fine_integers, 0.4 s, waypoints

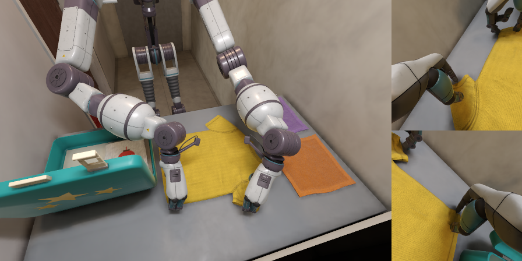R 839 -101 25, -1 -21 -98, 100 -8 1, 21, tips 21 29 153, 22 87 155, 9 55 93. L 929 156 28, 0 0 -100, -74 67 0, 21, tips 21 -29 154, 22 -87 155, 9 -54 93. Base. Camera 1086 -107 690, -61 21 -76, 31 95 2
83861,-10141,2457,21970,20189,-2199,2111,2092,2922,15333,2249,8691,15457,883,5454,9288,92879,15604,2849,12721,-28658,36,2128,2096,-2903,15355,2237,-8740,15493,870,-5403,9288,0,0,0

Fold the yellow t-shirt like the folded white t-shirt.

83869,-10165,2260,21962,20179,-2191,2142,2118,2954,15340,2177,8676,15458,797,5452,9254,92859,15579,2628,12740,-28669,36,2152,2124,-2956,15362,2228,-8757,15491,862,-5419,9237,0,-2,0
